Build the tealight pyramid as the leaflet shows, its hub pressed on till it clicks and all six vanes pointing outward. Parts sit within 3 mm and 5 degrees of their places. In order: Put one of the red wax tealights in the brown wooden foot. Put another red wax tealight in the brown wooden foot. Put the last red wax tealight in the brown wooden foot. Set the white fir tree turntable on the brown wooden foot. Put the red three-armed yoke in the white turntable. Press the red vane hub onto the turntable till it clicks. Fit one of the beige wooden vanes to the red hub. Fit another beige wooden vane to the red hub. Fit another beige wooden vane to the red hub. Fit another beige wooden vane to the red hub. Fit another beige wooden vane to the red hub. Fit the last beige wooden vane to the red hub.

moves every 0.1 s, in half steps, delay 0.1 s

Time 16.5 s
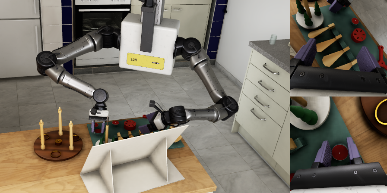C530 R461771616500585448400500501037e389705668 L517746607422555530533495594094e620734639

R500432498e492456498 L554460477500486500500
R500408498e490442498 L571450469500480500500
R492396490e488432502 L579446468500478500500
R480398480 L585450470500478500500
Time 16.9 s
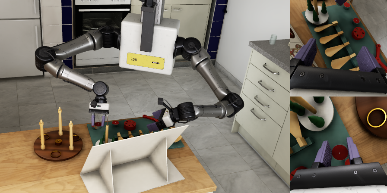C530 R461758616500585448400500501037e387698667 L528739602419555522524495597094e628729642

R465406463502498500500 L587454470500478500500
R451422449 L591460472500476500500
R441436437500496500500 L595468476500474500500
R435448431 L598480480500474500500
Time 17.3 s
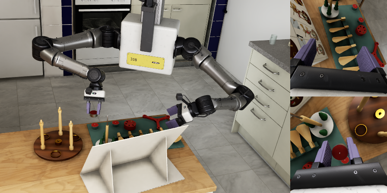C530 R454738609500586448400500500037e383686671 L546729596417555508507495600094e641721649

R430452426498496500500e490470518 L596490482500476500500
R430456426 L592496486500478500500e551458555
R428458426500498500500 L576500490500480500500
R430462424500496500500 L554500491500486500500
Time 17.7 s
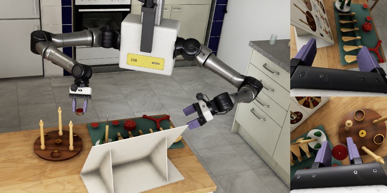C530 R440728594502585448400500497037e381680675 L566726592417555493489495599094e653712661

R428480424 L530502495500492500500
R430504426498496502500
R443542439
R463578461
